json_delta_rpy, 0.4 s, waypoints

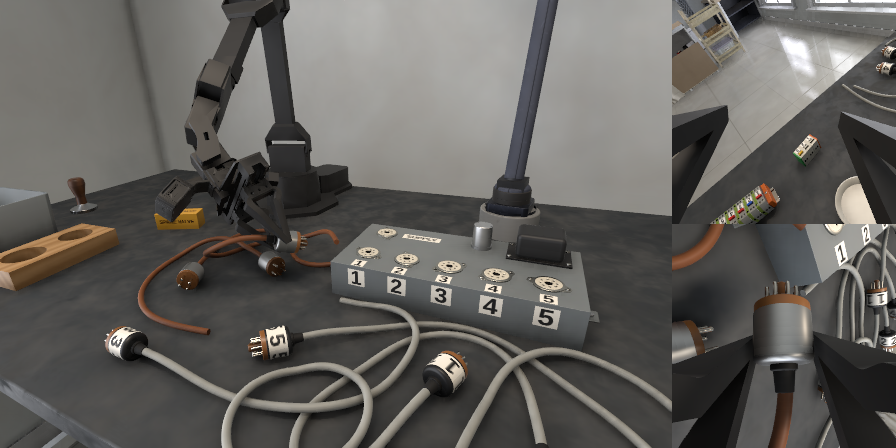R 359 -230 871, 1 70 -72, 24 69 68, 30. L 254 477 1102, 88 -30 -37, -44 -80 -42, 66. Camera 708 127 1087, -75 -55 -37, -58 82 -5

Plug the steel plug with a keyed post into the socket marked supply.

{"right": {"position": {"x": -43.7, "y": -25.3, "z": 46.0}, "rotation": {"roll": -1.1, "pitch": -25.1, "yaw": 13.9}, "grip": 0.31}, "left": {"position": {"x": 0.0, "y": 0.0, "z": -0.1}}}
